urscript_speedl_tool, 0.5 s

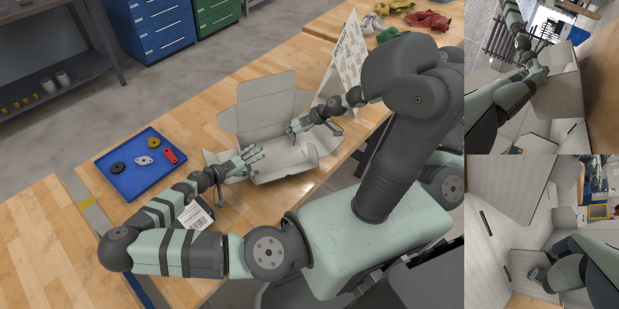R 184 765 742, -17 87 47, -94 0 -34, 0, tips 13 34 103, 18 45 105, 4 42 104, -10 39 101. L -12 758 576, 32 80 51, -77 53 -36, 41, tips 58 -74 72, 28 -123 78, 5 -132 82, -19 -124 78. Base. Camera 814, -5 76 65, 100 7 0

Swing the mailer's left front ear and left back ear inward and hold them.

speedl(in_tool([0.000, 0.000, 0.000, 0.00, 0.00, 0.00]), a=5) # right
rq_move(255) # right
set_thumb([-0.003, 0.001, 0.000]) # right
set_index([0.000, 0.000, 0.000]) # right
set_middle([0.000, 0.000, 0.000]) # right
set_ring([0.000, 0.001, 0.001]) # right
speedl(in_tool([-0.041, -0.002, 0.039, -0.06, 0.45, -0.26]), a=5) # left
rq_move(125) # left
set_thumb([0.001, 0.001, 0.002]) # left
set_index([0.000, 0.000, 0.000]) # left
set_middle([0.000, 0.000, 0.000]) # left
set_ring([0.000, 0.000, 0.000]) # left
set_base([0.000, 0.000, 0.000])
